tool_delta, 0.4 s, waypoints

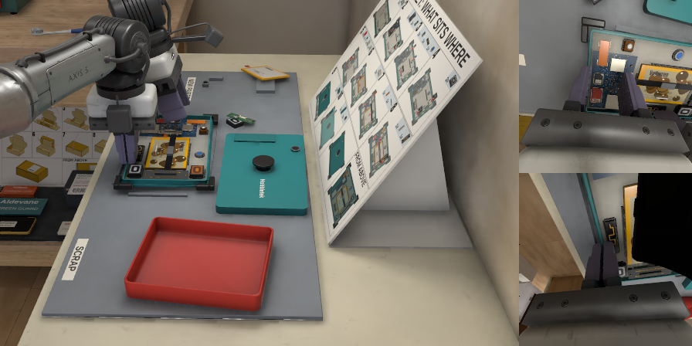R -198 484 826, 0 100 -1, 100 0 3, 1. L -138 466 946, 29 96 0, -1 0 -100, 39. Base. Camera 518, 1 53 85, 100 -1 0

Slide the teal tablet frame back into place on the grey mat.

R490500498500502501499 L500500501500500500500 B500500500
